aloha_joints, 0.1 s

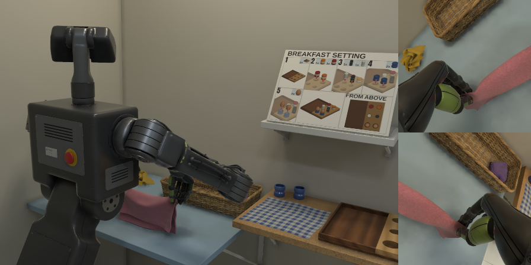R joints 54 30 -72 120 42 -99 78, 376 -60 131, -29 0 -96, 96 1 -29, 2, tips 15 34 125, 22 50 126, 7 51 126, -12 47 121, -27 49 109. L joints 75 53 -96 127 52 -78 81, 371 170 127, -30 0 -95, -95 -1 30, 2, tips 15 -33 125, 21 -49 125, 3 -49 127, -12 -47 122, -28 -49 109. Torso joints 474. Base. Camera -708 -872 707, 81 53 -23, 55 -83 2
[1.312, 0.919, -1.679, 2.216, 0.914, -1.354, 1.405, 0.02, 0.015, -0.033, 0.125, 0.021, -0.049, 0.125, 0.003, -0.049, 0.127, -0.012, -0.047, 0.122, -0.028, -0.049, 0.109, 0.946, 0.519, -1.264, 2.102, 0.730, -1.732, 1.360, 0.02, 0.015, 0.034, 0.125, 0.022, 0.050, 0.126, 0.007, 0.051, 0.126, -0.012, 0.047, 0.121, -0.027, 0.049, 0.109, 0.474, 0.000, 0.000, 0.000]

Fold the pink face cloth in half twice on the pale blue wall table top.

[1.279, 0.889, -1.679, 2.107, 0.856, -1.285, 1.363, 0.00, 0.020, -0.071, 0.107, 0.019, -0.029, 0.115, 0.005, -0.037, 0.119, -0.012, -0.047, 0.122, -0.028, -0.049, 0.109, 0.938, 0.511, -1.274, 1.997, 0.674, -1.636, 1.301, 0.00, 0.019, 0.071, 0.107, 0.018, 0.028, 0.114, 0.005, 0.040, 0.120, -0.012, 0.048, 0.121, -0.027, 0.049, 0.109, 0.474, 0.000, 0.000, 0.000]
